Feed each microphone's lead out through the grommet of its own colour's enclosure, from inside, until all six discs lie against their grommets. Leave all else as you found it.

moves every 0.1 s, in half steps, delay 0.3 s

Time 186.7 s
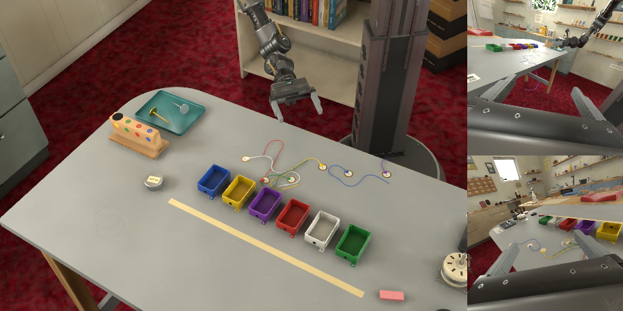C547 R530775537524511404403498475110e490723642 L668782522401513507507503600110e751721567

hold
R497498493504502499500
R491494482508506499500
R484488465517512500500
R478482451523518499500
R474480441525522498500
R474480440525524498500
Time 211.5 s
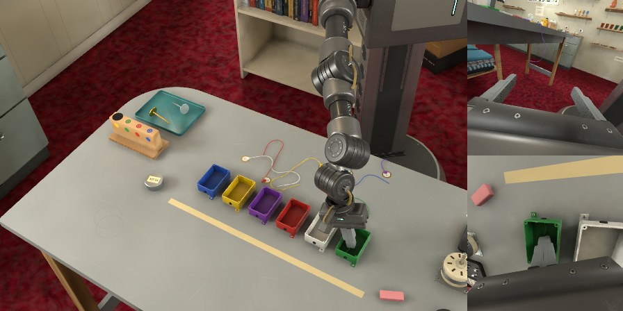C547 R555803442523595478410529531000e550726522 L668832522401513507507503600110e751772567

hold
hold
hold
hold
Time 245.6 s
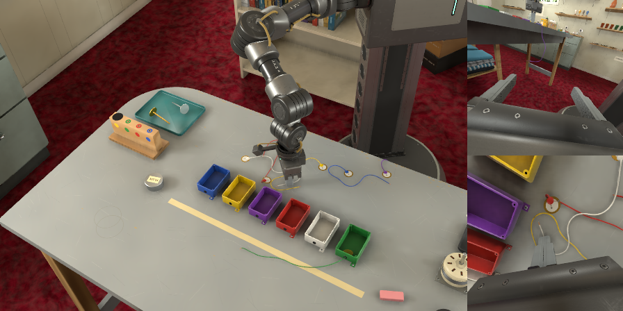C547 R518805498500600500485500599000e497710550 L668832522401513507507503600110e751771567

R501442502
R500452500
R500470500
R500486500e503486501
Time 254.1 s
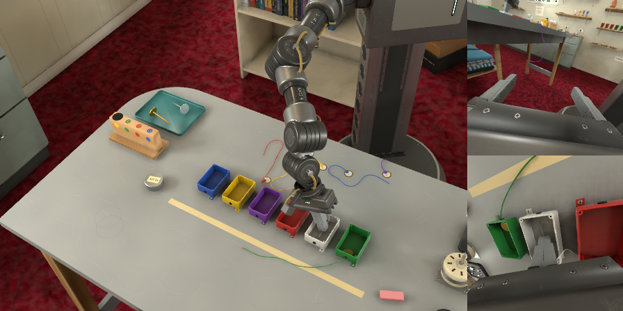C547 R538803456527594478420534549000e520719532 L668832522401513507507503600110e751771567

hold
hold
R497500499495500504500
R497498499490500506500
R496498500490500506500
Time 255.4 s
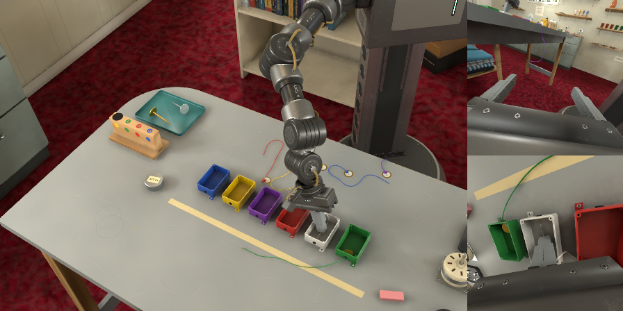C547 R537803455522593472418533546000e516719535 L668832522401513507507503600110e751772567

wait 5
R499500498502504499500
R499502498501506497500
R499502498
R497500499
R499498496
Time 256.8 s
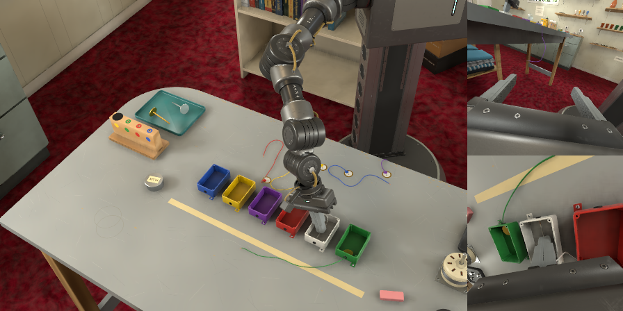C547 R536803454522593471420534549000e516719534 L668832522401513507507503600110e751771567

hold
hold
hold
hold
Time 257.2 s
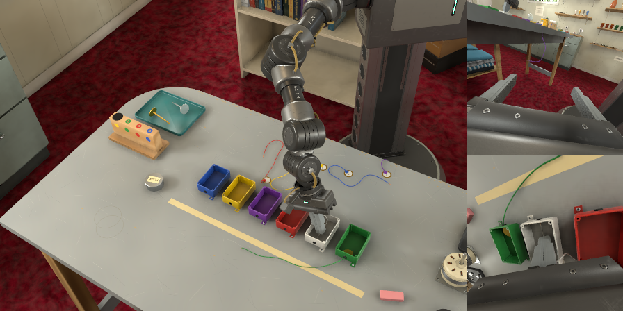C547 R536803454522593471420534549000e517719534 L668832522401513507507503600110e751771567

hold
hold
R499500498
R497500497
R496500495
R496500495498502501500
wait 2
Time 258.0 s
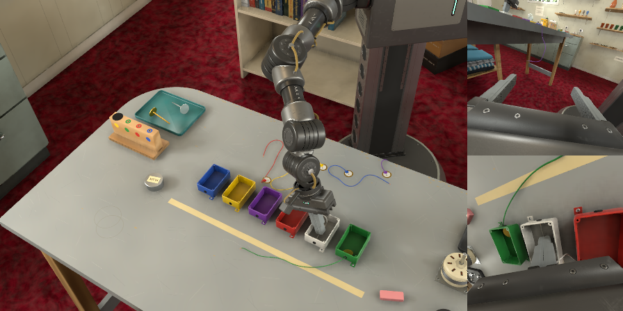C547 R536803453522593472420534549000e517720534 L668832522401513507507503600110e751771567

R500498500
hold
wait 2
R496500491497498503500
R490498480495498504500
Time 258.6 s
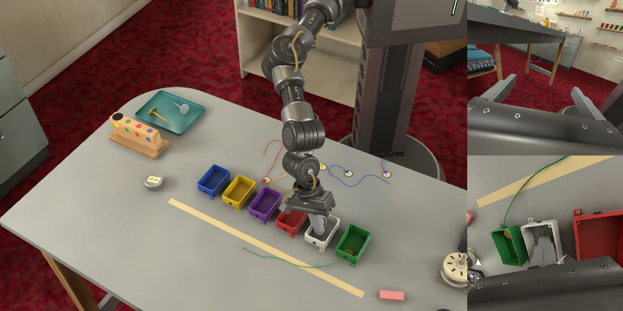C547 R535803453522593471420534549000e517720534 L668832522401513507507503600110e751771567

R488500477493500505500
R489500478493500505500
R492500486
R497496493498500501511
R502498499
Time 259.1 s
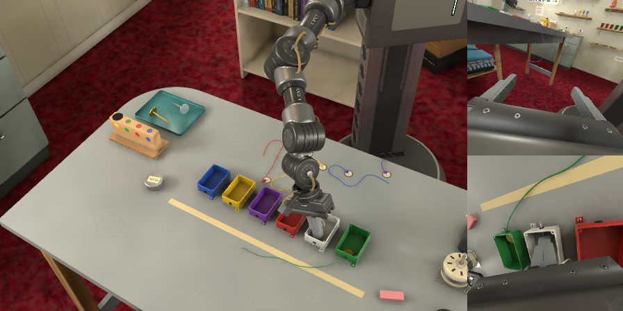C547 R534803450520593468419534548000e519720532 L668832522401513507507503600110e751771567

hold
hold
R498496501
R495480504
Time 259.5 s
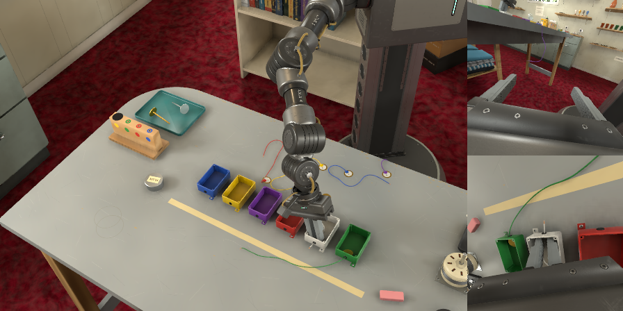C547 R533802448519592466418534547011e520721532 L668832522401513507507503600110e751771567

R490462508
R489458511
R490468508
R495482504
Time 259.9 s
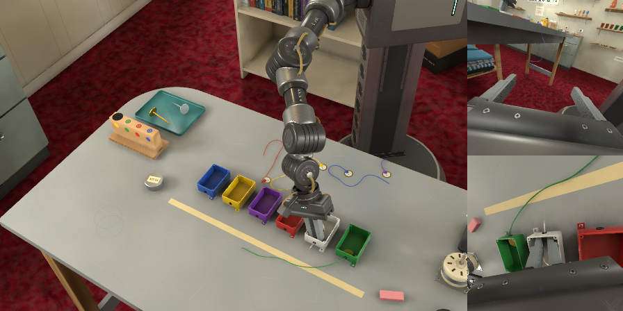C547 R533801448519592466418533547011e520720532 L668832522401513507507503600110e751772567

R498492501
R498498501
hold
hold
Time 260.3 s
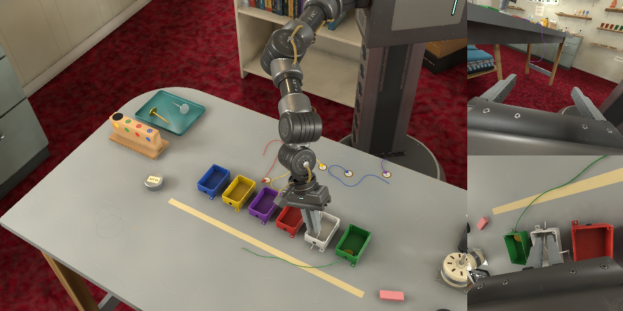C547 R531794449519592466418534547011e517715534 L668832522401513507507503600110e751772567

R500500500
R499500498499502503505
R496500491496504510500
R491498482491508521500
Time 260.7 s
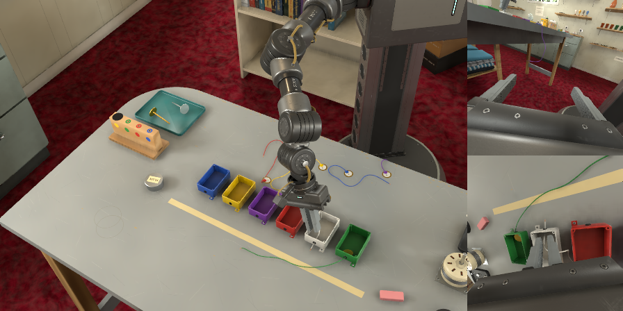C547 R531794449519592466418534547011e517715534 L668832522401513507507503600110e751772567

R486496476486512529500
R483496473483514533500
R485498474484512530500
R487500477488510524500
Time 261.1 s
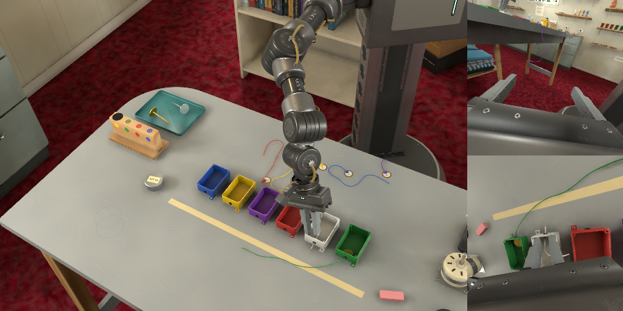C547 R529794447508592462417527549016e518715534 L668832522401513507507503600110e751771567

R491508482493506516500
R495516487
R496524491
R500528494
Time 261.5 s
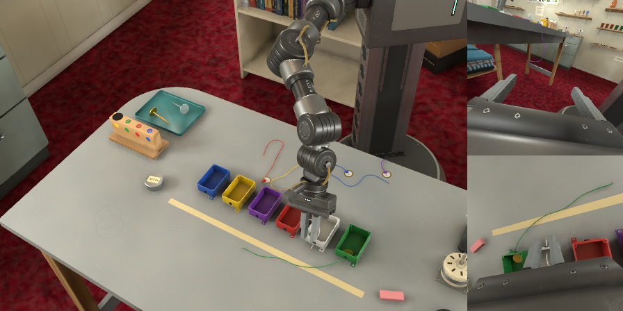C547 R526794442487588454417516553016e521714532 L668832522401513507507503600110e751771567

R502528495
R504526499
R504520499
R502512499
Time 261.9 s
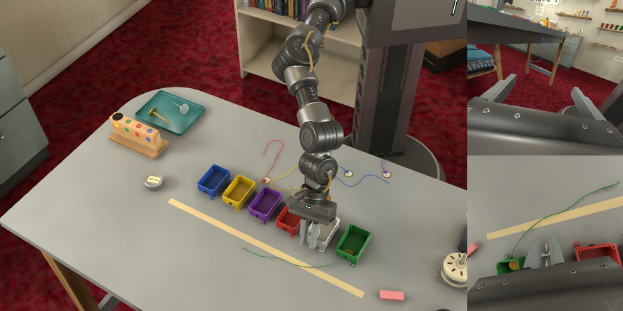C547 R526799440486587453417515554016e525718530 L668832522401513507507503600110e751771567

R500506500
R500502500
hold
R500500500500500500484
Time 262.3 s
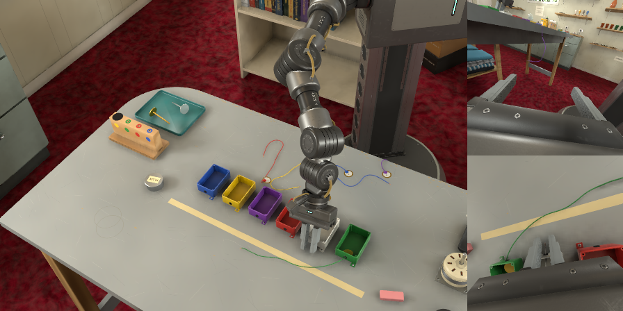C547 R526803440486587453417515554016e526721529 L668832522401513507507503600110e751771567

hold
hold
hold
hold
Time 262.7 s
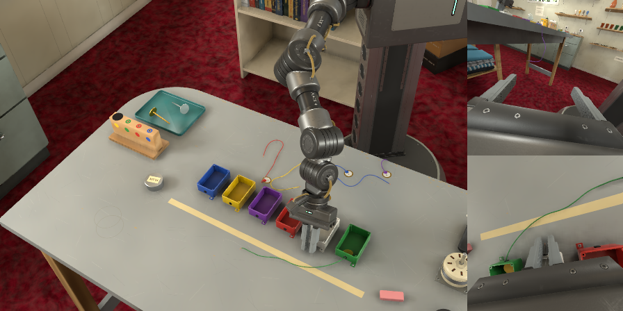C547 R526803440486587453417515554005e526721529 L668832522401513507507503600110e751771567

hold
R497494493498496505500
R488488477493490514500
R475482465487486522500
R461480457484486526500
R455482464486492523500
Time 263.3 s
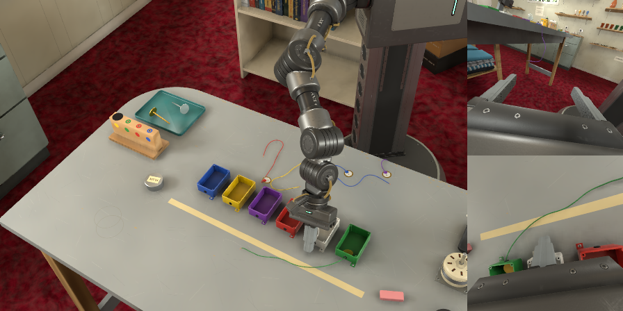C547 R526803439485587453416514553000e526721529 L668832522401513507507503600110e751772567

R462488476489498515500
R468492485490502508500
R462492487491506506500
R445492496490514508500
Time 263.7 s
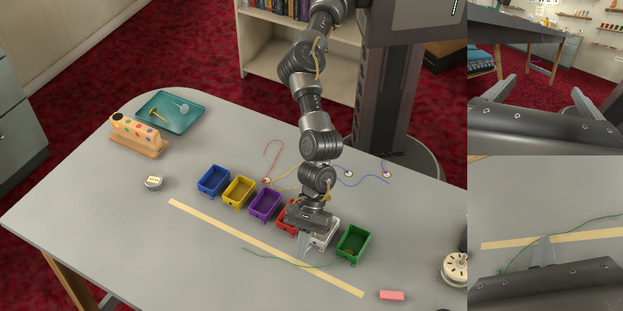C547 R519799432476579444411505545000e528722528 L668832522401513507507503600110e751771567

R428490508487522512500
R413490520486528514500
R404490530488530513500
R404490534491530510500
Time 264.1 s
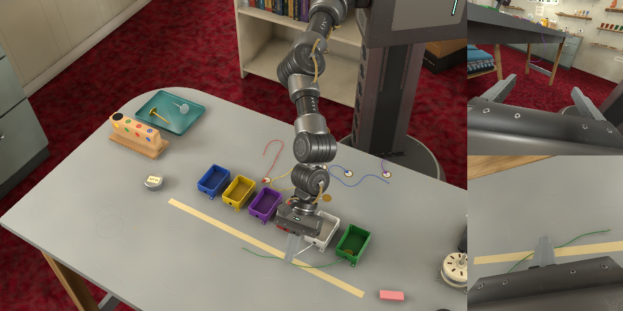C547 R511797429469574440413503548000e528723528 L668832522401513507507503600110e751771567

R403490539492528507500
R405490538495526504500
R406492540499522503500
R404494541499520503500
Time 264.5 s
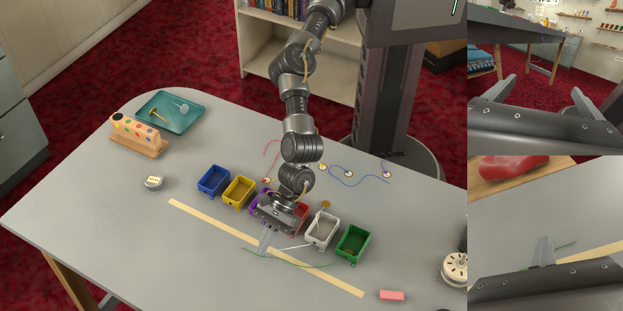C547 R492795435451566443424500565000e522724531 L668832522401513507507503600110e751771567

R410498538499516503500
R422498531500514500500
R441498524500510500500
R465500514500506500500
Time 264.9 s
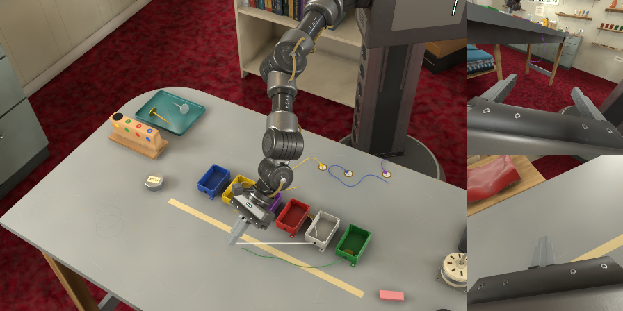C547 R473794443441563450435500576000e516725535 L668832522401513507507503600110e751771567

hold
R498498501
hold
hold
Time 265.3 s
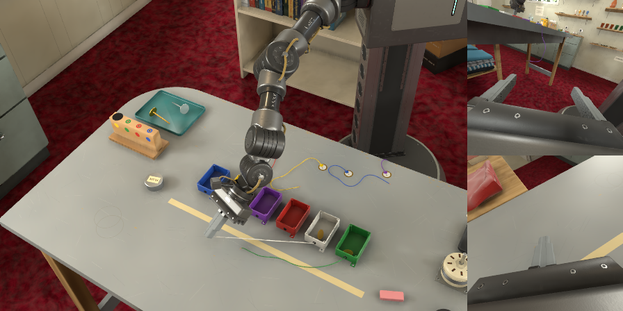C547 R460794448437563454441500581000e512726537 L668832522401513507507503600110e751772567

hold
hold
R498500501
R494502502501502502500
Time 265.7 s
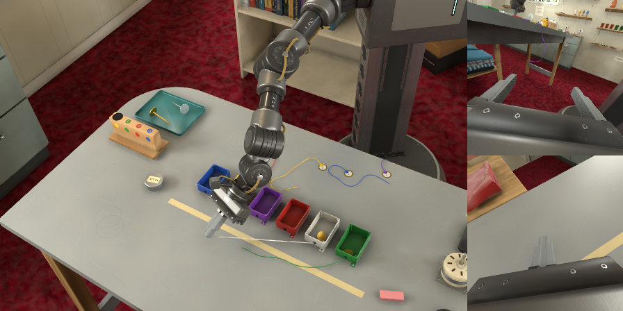C547 R460794448437563455441500581000e512726537 L668832522401513507507503600110e751771567

R491502504
R491502504500502500500
R487500505
R487500505
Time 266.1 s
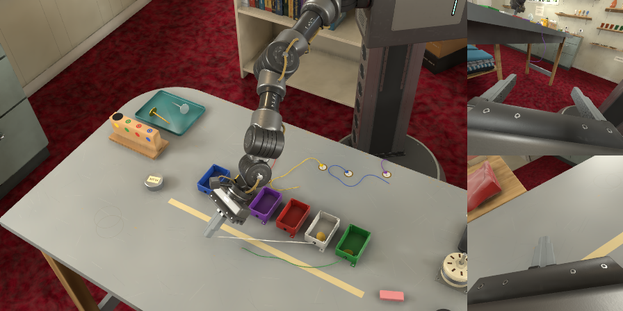C547 R460794448437563455442500581000e512726537 L668832522401513507507503600110e751771567

R485498506500502500500
R485498506
R485500506499502503500
R500500500500500500500
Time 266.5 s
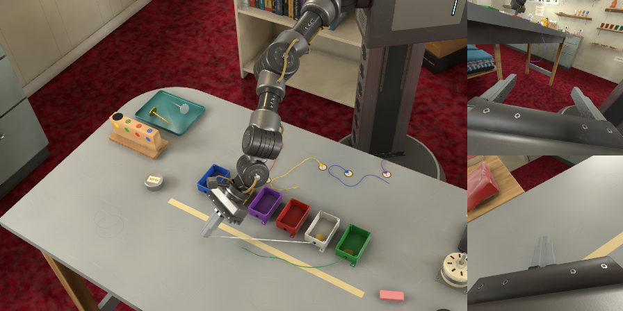C547 R458794449437563455442500582000e512727537 L668832522401513507507503600110e751772567

R502500499500502500500
hold
hold
R498500501
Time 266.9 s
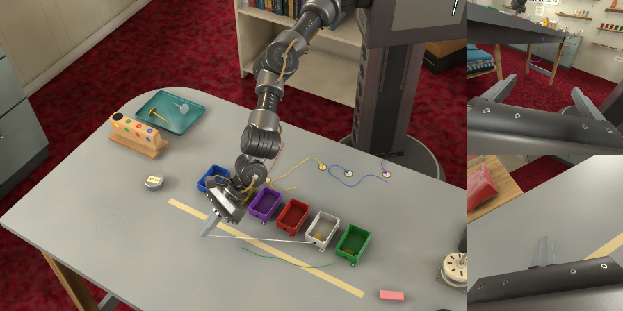C547 R457794449436563456443500582000e512727537 L668832522401513507507503600110e751772567

hold
R496500501
hold
hold
hold
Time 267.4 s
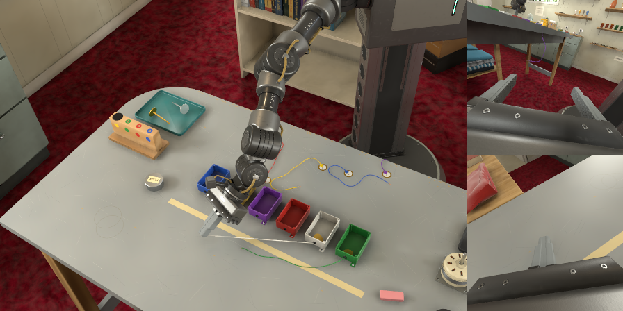C547 R457794449436563456443500583000e512727537 L668832522401513507507503600110e751771567

hold
hold
R498500501
hold
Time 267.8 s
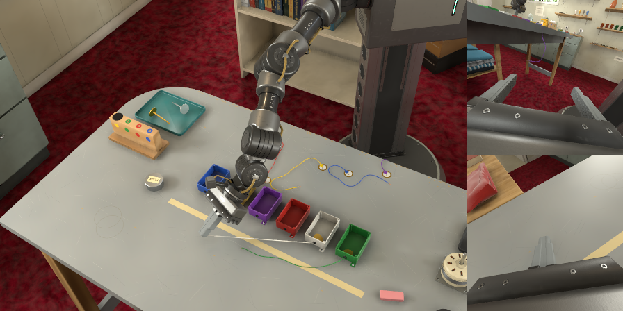C547 R457794449436563456443500582000e512727537 L668832522401513507507503600110e751771567

hold
hold
hold
R498500501500500500528
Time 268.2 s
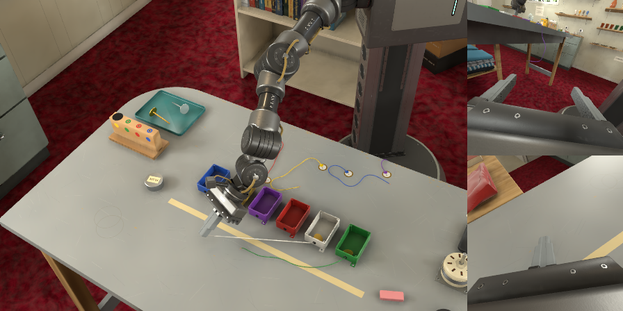C547 R457794449436563456443500582000e512727537 L668832522401513507507503600110e751771567

R498500501501502502500
hold
R500500500
hold
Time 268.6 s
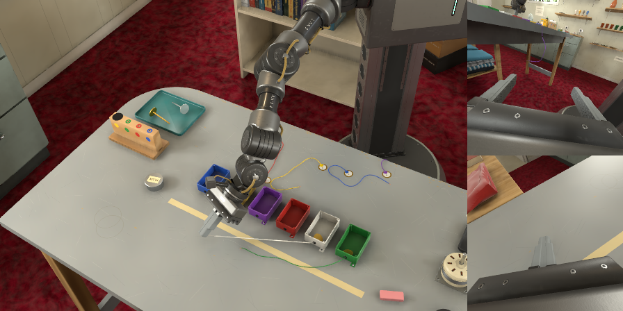C547 R457794449436563456443500582000e512727537 L668832522401513507507503600110e751771567

R502486506
R505468513
R510460526500498500500
R518466538504496499500
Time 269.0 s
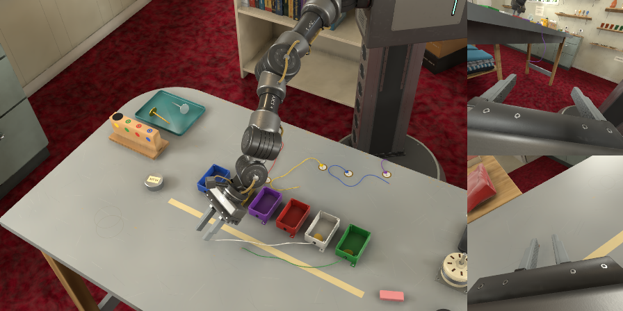C547 R457794450435563457444499583028e513728537 L668832522401513507507503600110e751771567

R528478558507492497500
R539490577511486496500
R549500595513484495500
R553502604513482495500
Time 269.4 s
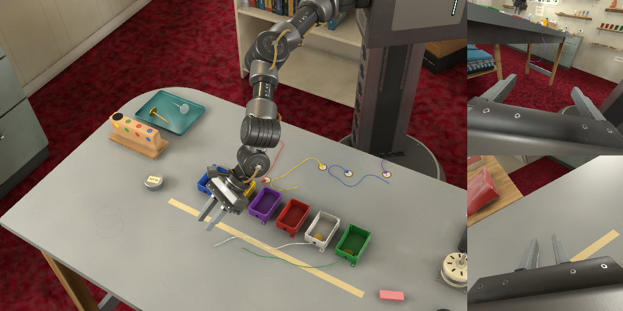C547 R459787454436563456443499582028e505719542 L668832522401513507507503600110e751772567

R557502609515480494500e441480578
R557502609515480494500
R558502608515480494500
R557504609515480494500
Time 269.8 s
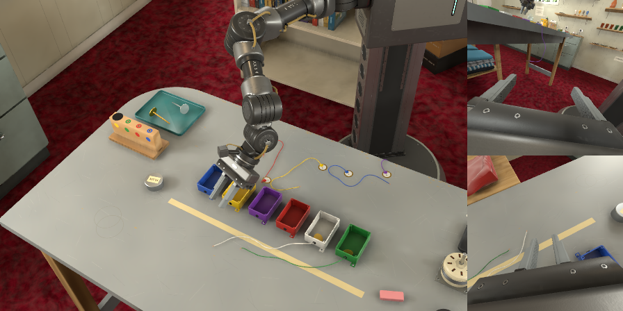C547 R469786472442568455434494575028e491713557 L668832522401513507507503600110e751772567

R557502611513480495500
R557502611513480495500
R557504611513478495500
R557506609515478494485
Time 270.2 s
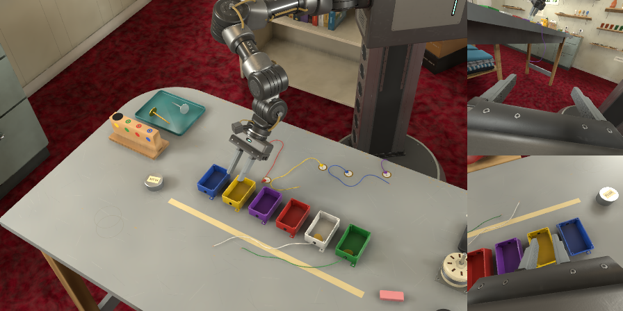C547 R481786494452575454424490564028e481712573 L668832522401512507507503600110e751772567

R555510605519480493500e487498542
R552512598521482494500e494480524
R547514591524484495500e500470511
R544514583524486495500e500470506
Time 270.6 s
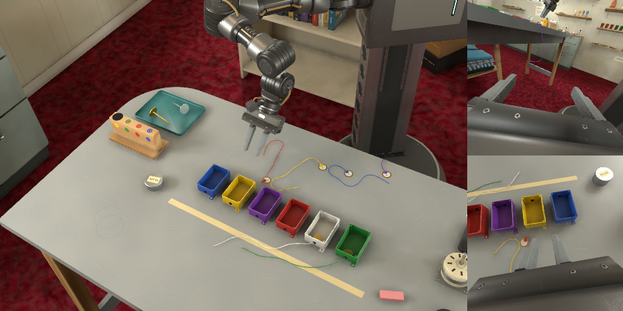C547 R493787517462580453414488551028e475715586 L668832522401513507507503600110e751772567

R536514568521488494500e503476503
R524512544516492496500e503486497
R514508524510496498500
R506504510
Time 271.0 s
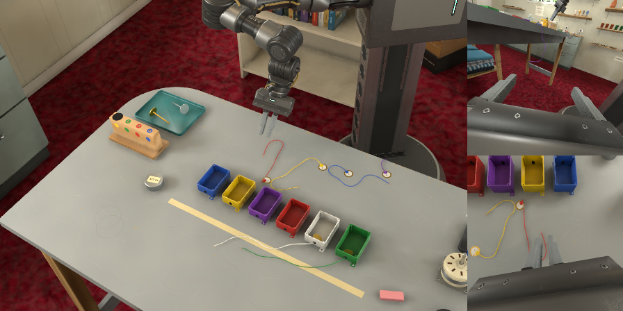C547 R503789535470587461409486538013e474711590 L668832522401513507507503600110e751772567

hold
R501500502502500499500
hold
hold
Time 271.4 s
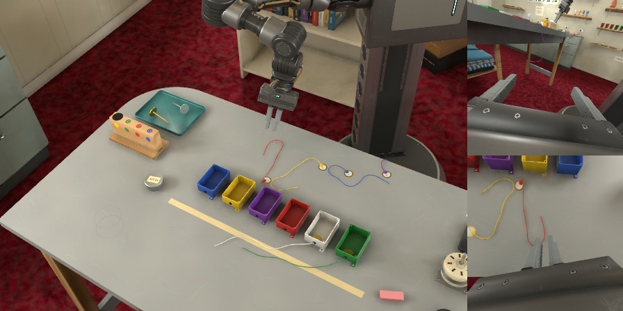C547 R506791541473590466407485533013e475709589 L668832522401513507507503600110e751771567

hold
R494516490515500490500e493522514
R487532477532498477500e491534516
R482546471543496468500e499526496
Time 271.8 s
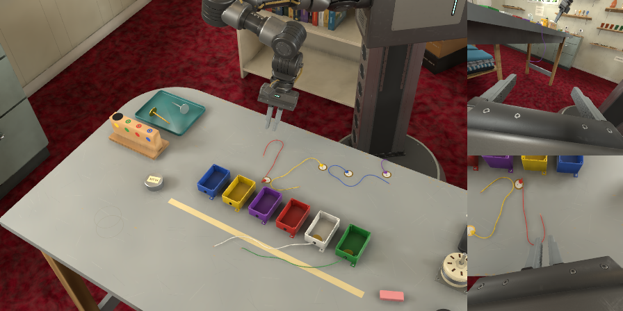C547 R507791542474591467407485533013e475709589 L668832522401513507507503600110e751771567

R480550467544496465500e510508466
R486548476533496474500e512506461
R495538487516498485500e507510475
R499526498
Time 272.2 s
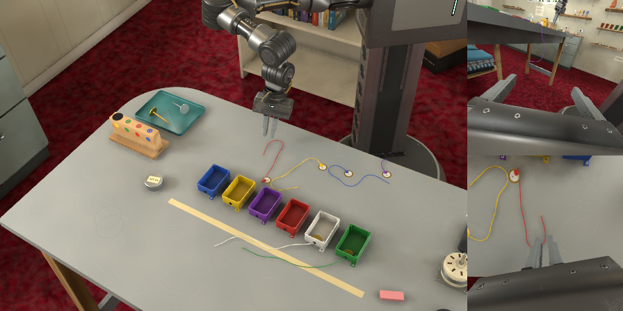C547 R504797538487598484405492530013e474713590 L668832522401513507507503600110e751772567

R498512501
R498504501500500500500
hold
hold
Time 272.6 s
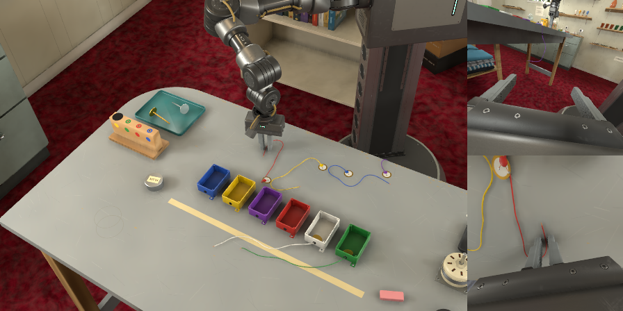C547 R502805534500600500404500528013e476715584 L668832522401513507507503600110e751771567

R500504500500500500487
hold
hold
hold
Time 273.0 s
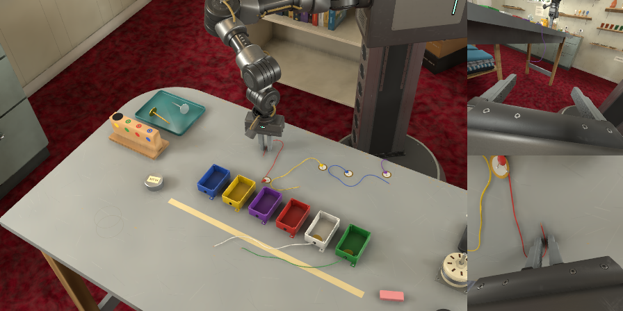C547 R502805535500600500404500528013e476715584 L668832522401513507507503600110e751771567

hold
hold
R499484498
R499464496498500501500
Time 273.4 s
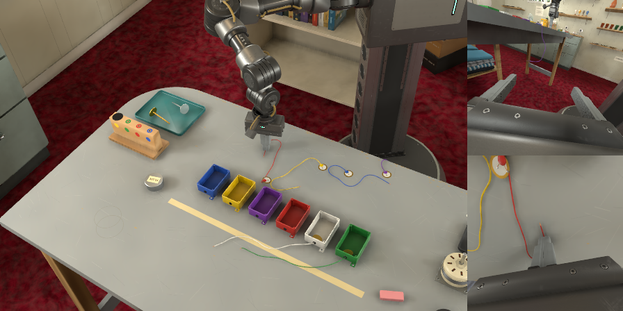C547 R502805535500600500404500528000e476715584 L668832522401513507507503600110e751771567

R497438488494502502500
R497420477490504506500
R497406460485506510500e507462495
R497404449482506514500e510444492
R497402443477506513500e517434489
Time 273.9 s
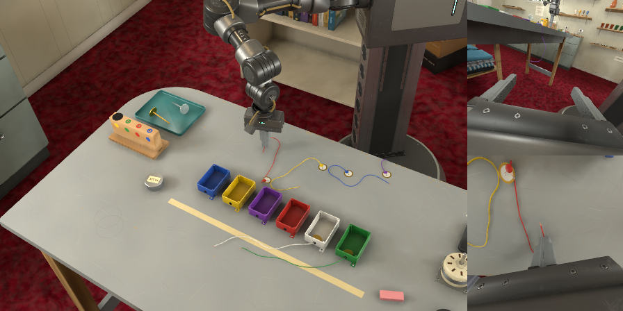C547 R502798533500600498404500528000e475713586 L668832522401513507507503600110e751771567

R495402446477508513500e517434493
R496398448475508512500e518436497
R498400451475506512500e519440499
R500400451473506513500e518444501
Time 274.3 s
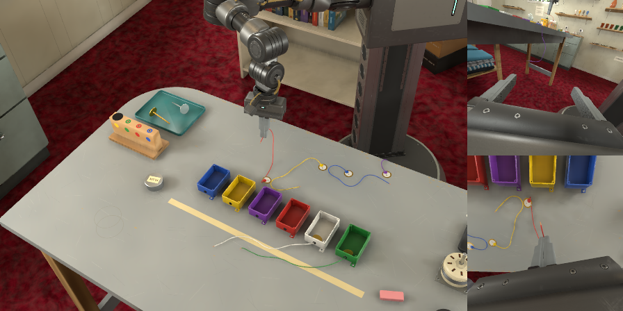C547 R501779524491599486405496532000e477704585 L668832522401513507507503600110e751772567

R500400451473506513500e519448499
R504402451472504511500e520450501
R509410453471502509500
R527432459475500508500
